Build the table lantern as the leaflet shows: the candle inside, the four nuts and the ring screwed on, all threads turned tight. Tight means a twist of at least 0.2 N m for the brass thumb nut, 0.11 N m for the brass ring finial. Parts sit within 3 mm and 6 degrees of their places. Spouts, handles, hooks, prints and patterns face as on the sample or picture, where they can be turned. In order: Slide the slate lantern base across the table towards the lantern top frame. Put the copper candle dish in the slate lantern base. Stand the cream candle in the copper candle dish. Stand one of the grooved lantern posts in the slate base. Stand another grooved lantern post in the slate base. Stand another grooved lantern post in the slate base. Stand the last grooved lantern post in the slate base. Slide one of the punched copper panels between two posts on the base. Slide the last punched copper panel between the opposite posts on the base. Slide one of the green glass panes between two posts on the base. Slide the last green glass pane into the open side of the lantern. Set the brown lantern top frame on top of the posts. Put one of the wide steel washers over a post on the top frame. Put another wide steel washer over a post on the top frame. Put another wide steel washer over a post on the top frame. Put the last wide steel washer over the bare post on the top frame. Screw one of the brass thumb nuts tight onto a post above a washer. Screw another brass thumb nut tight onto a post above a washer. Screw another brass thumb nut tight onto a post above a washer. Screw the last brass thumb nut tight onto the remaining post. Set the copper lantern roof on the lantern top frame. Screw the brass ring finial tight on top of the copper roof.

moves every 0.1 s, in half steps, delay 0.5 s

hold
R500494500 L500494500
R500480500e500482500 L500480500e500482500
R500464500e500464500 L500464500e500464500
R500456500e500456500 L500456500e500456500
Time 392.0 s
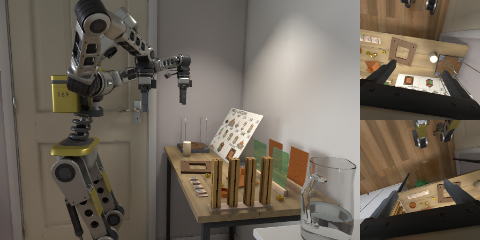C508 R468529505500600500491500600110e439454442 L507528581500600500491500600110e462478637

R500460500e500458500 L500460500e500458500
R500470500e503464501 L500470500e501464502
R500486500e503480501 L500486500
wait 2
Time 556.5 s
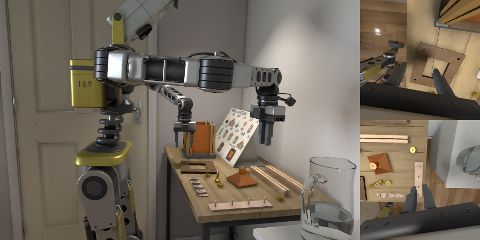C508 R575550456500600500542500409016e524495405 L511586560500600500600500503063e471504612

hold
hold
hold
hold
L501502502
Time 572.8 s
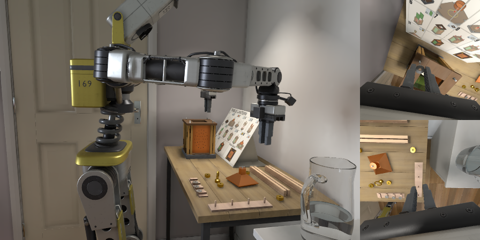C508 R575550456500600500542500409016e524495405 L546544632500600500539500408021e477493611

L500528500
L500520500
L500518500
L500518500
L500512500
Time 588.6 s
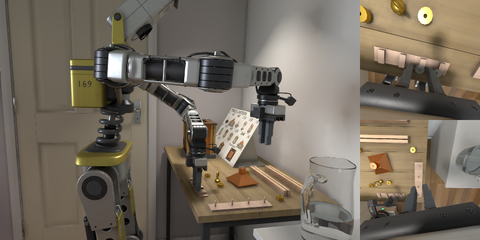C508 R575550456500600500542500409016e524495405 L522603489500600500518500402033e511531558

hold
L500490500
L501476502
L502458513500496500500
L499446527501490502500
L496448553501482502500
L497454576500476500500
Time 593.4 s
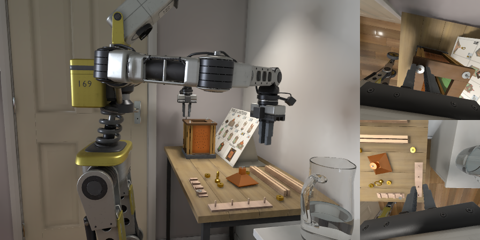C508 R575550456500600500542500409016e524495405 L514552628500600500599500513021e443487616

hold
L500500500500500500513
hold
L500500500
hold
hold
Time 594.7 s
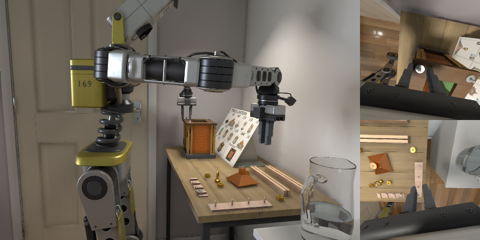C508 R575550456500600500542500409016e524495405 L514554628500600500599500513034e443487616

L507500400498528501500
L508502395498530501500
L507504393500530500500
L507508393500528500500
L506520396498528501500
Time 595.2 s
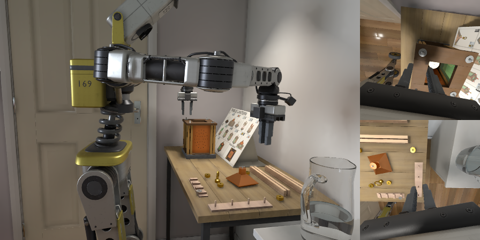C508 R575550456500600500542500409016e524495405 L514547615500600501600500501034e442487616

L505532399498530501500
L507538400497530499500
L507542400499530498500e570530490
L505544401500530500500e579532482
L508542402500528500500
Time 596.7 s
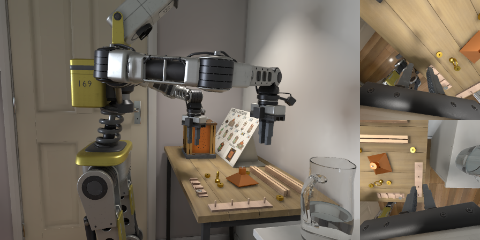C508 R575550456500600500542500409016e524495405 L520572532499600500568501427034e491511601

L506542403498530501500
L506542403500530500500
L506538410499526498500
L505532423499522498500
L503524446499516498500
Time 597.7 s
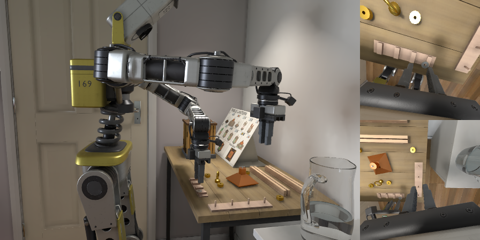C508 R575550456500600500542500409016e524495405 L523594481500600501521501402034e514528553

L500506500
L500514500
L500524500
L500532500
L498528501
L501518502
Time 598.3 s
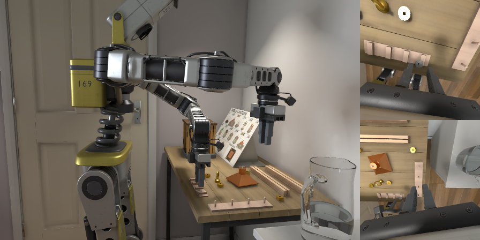C508 R575550456500600500542500409016e524495405 L524596478501600500519500402034e514529548

L500508500
hold
hold
hold
L500500500501500502482
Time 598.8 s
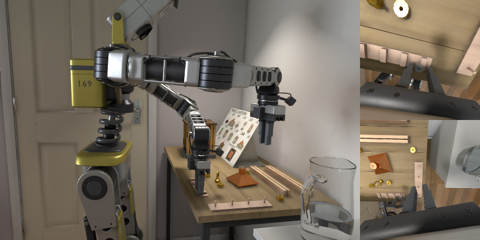C508 R575550456500600500542500409016e524495405 L524602478501600500519500402034e512532547

hold
L501500502500500500500
hold
hold
hold
L501488502
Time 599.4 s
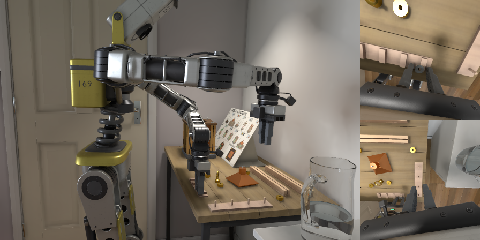C508 R575550456500600500542500409016e524495405 L524603478500600501519501402021e512532547

L501476504e510484505
L500460512500504500500
L498448525500510500500
L498450552500518500500
L497456576498526501500
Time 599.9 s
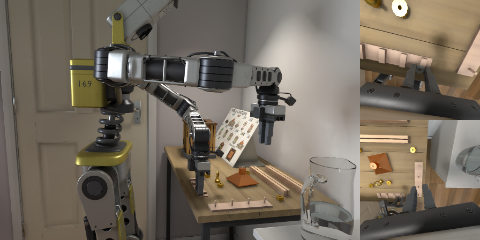C508 R575550456500600500542500409016e524495405 L524603478500600500518500402021e512532547

L497460590499530503500
L495460594501530502500
L495460594502530499500
L496460593500532500500
L496462593501532502500
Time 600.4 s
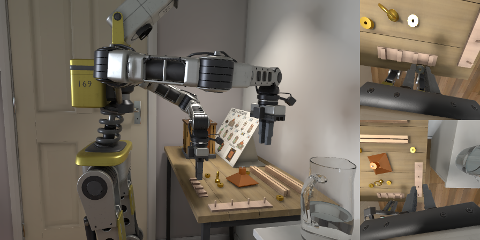C508 R575550456500600500542500409016e524495405 L523591487501600500508500400021e515526555

L496462593501530502500
L496460593501530502500
L496460593500532500500e440448573
L496460593500532500500
L495460594500532500500
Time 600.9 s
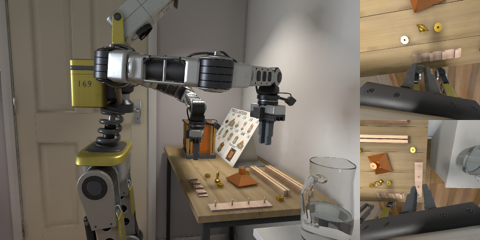C508 R575550456500600500542500409016e524495405 L522579516500600500476500403021e507512586

L495460594503532501500
L496460593503532501500
L496460593500532500500
L497460595500530500500
L497460595500530500500
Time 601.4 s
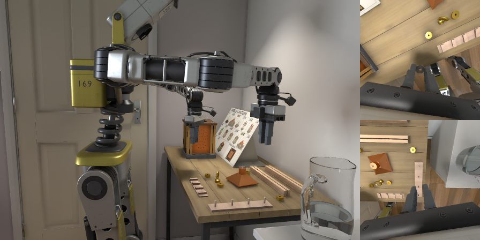C508 R575550456500600500542500409016e524495405 L521567542500600499448499415021e488500606

L496460593501532502500
L496460593501532502500
L496462593502532499500
L497466583502530499500
L497470569500524500500
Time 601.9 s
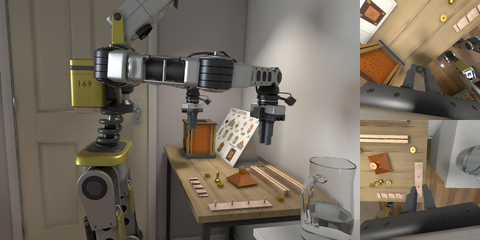C508 R575550456500600500542500409016e524495405 L519556568500600500425500433021e464493615

L498478549501518502500
L499488532500512500500
L500494514
hold
hold
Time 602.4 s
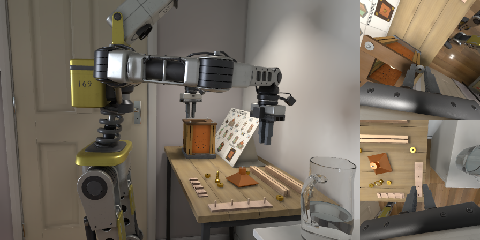C508 R575550456500600500542500409016e524495405 L518547590500600500411500455021e452490616

hold
hold
L500512500
L500524500
L500532500
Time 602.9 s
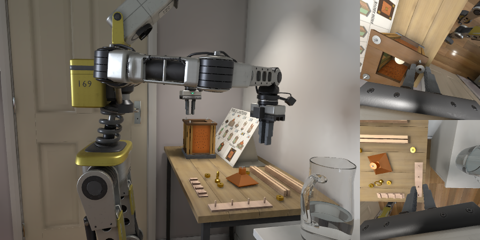C508 R575550456500600500542500409016e524495405 L518544596500600500408500461021e448490616

L502534499
L500528500
L500520500
L500518500
L500518500
hold
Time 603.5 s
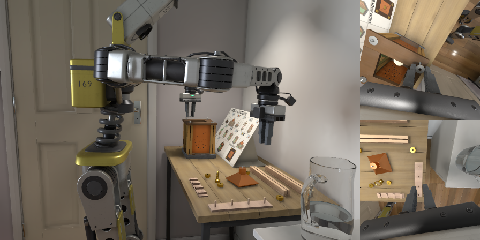C508 R575550456500600500542500409016e524495405 L518549596500600500408500461021e449490616

hold
L500500500
hold
L500500500500500500512
hold
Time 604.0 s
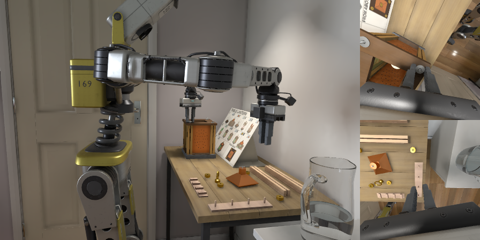C508 R575550456500600500542500409016e524495405 L518555596500600500408500461021e449490616

hold
hold
hold
hold
L500488500
L500474500
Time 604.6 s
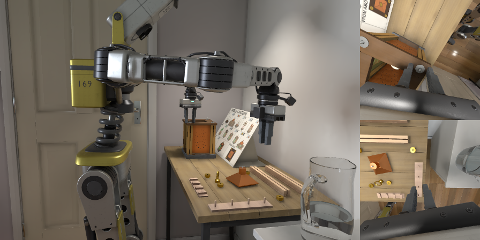C508 R575550456500600500542500409016e524495405 L518555596500600500408500461033e449490616

L501466494500498500500
L503466483501492502500
L510482460500482500500
L516504440500472500500
L518524429500466500500
L518536426500464500500
L518544429500462500500e561508491
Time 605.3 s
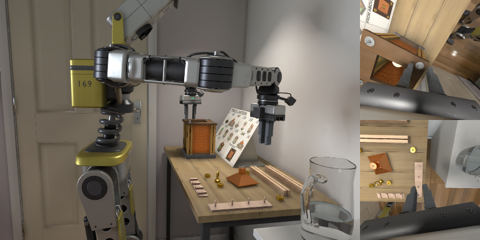C508 R575550456500600500542500409016e524495405 L518548594500600500409500459033e450490616

L517550431500462500503
L518552433500462500500
L516556432500462500500
L517554434499462498500
L517552434499462498500
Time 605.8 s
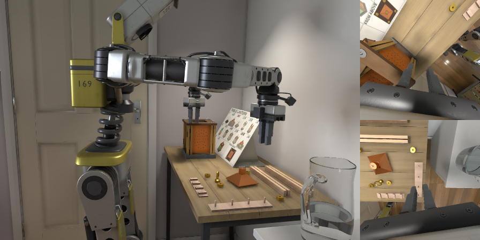C508 R575550456500600500542500409016e524495405 L523555575500600500426500432033e464492615

L516552432500462500500
L517554431500462500500
L518554433500460500500e558532457
L517552434500460500500e554532455
L517552434499462498500e548538449
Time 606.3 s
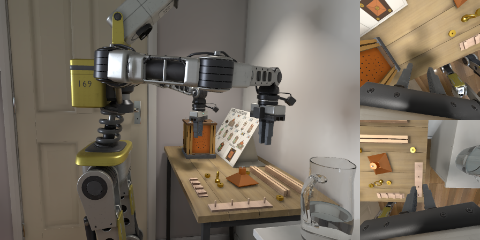C508 R575550456500600500542500409016e524495405 L528569559500600500452500412036e478497611

L517552434499464498500e543540448
L515552435500464500500
L514548441500466500500
L512534456499474498500
L507520474499484498500
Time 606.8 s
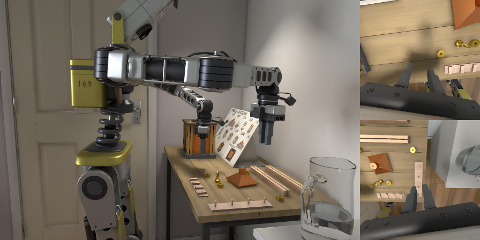C508 R575550456500600500542500409016e524495405 L533584540499600500487500401036e495507599

L504510488
L501502494500498500500
hold
hold
L501508502
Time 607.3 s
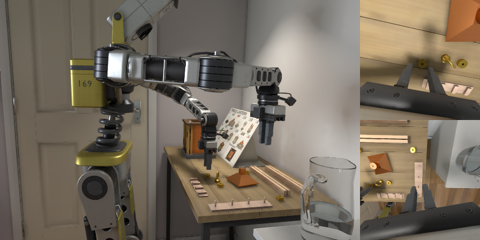C508 R575550456500600500542500409016e524495405 L536596524500600500518500402036e505518585

L501516502
L498528501
L497536499
L500532500
L500522500
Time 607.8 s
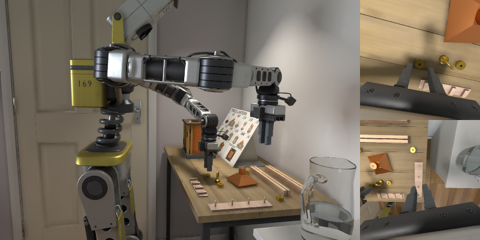C508 R575550456500600500542500409016e524495405 L537597524500600500519500402036e505518584

L500510500
hold
L500500500
hold
L500500500500500500476
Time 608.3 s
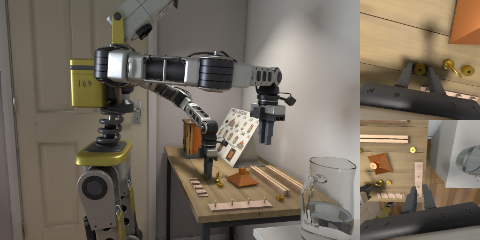C508 R575550456500600500542500409016e524495405 L536604524500600500519500402036e505522582

hold
hold
hold
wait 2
L500488500
L501472502
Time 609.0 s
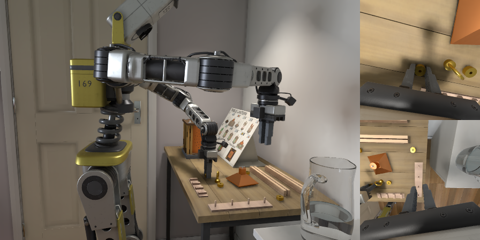C508 R575550456500600500542500409016e524495405 L536605524500600500519500402024e504522582

L503452515500494500500
L503436534500486500500
L506432556500476500500
L506434575501466502500
L507434584501462502500e461454557
L508436586500462500500e457452554
L508436586500464500500
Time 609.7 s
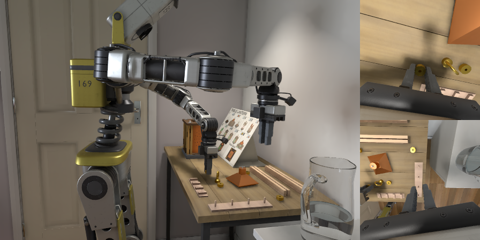C508 R575550456500600500542500409016e524495405 L537599525500600500520500402024e504519585

L507434584501464502500
L507434584501462502500
L508436586500462500500
L508436586500464500500
L510436584500464500500
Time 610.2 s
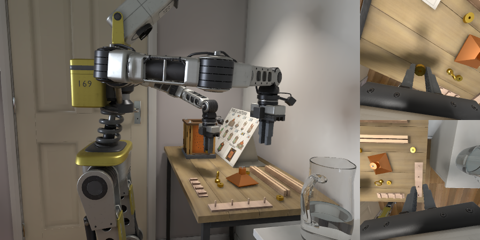C508 R575550456500600500542500409016e524495405 L538581545500600500549500413024e494508600

L510436584502462499500
L508440586503462501500
L508450593501462502500
L510464599500464500500
L510476603500464500500
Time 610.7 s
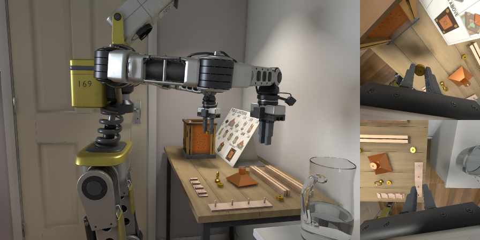C508 R575550456500600500542500409016e524495405 L541560571500600500579500439024e479497610

L511484605502462499500
L511488605502462499500
L510490603502464499500
L508492597500466500500e516492495
L508492586501470502500
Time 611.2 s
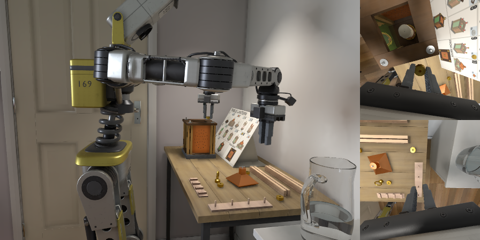C508 R575550456500600500542500409016e524495405 L543547597500600500596500471024e472494613

L508494559503480501500
L506498534502488499500
L503498515502494499500
L501498504
hold
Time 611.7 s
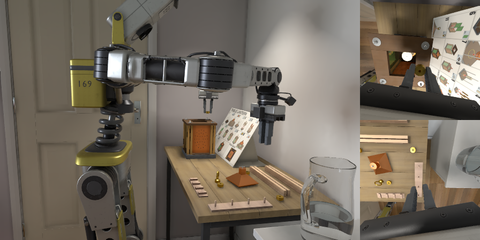C508 R575550456500600500542500409016e524495405 L545544623500600499600500503024e474493613

hold
L500512500
L500522500
L498530501
L498534501
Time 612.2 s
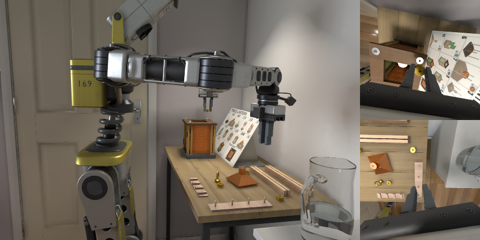C508 R575550456500600500542500409016e524495405 L546543632500600500599500514024e477492611

L500528500
L500520500
L500514500
L499512498
L499508498
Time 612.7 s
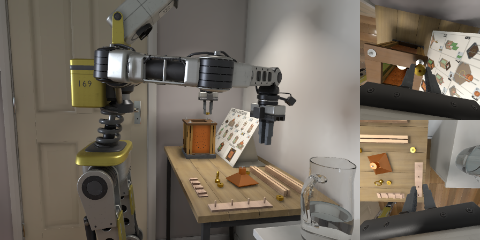C508 R575550456500600500542500409016e524495405 L546549632500600500599500514024e477494611

hold
hold
L500502500500546500500
L499502498500592500500
L499502498500608500500
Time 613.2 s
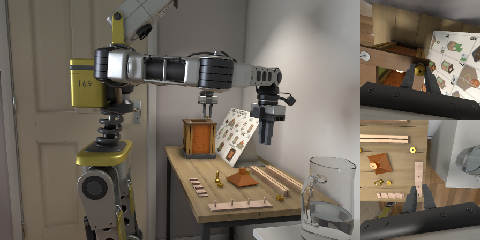C508 R575550456500600500542500409016e524495405 L546553633500600501599500514024e477495611

L499502498498610501500
L499502498498610501500
L499502498500610500500
L499502498500610500500
L498502501498608501500
L498502501498608501500
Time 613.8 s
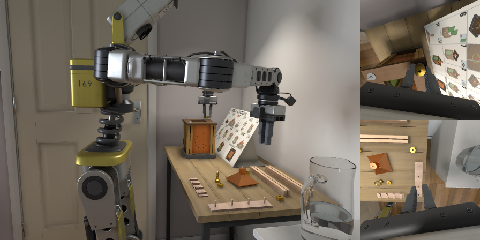C508 R575550456500600500542500409016e524495405 L546553633500600501592500461024e476495611

L498502501500608500500e500494500
L498502501500608500500
L498502501500608500500
L498502501500610500500
L498502501500610500500
